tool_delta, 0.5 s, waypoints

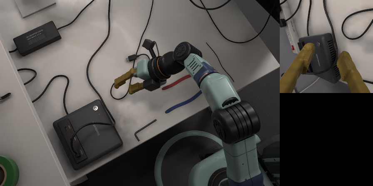R -31 774 227, -69 72 -13, 73 67 -13, 40. Camera 895, 1 97 26, 100 -1 0

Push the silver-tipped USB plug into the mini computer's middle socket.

R550523489508512590500
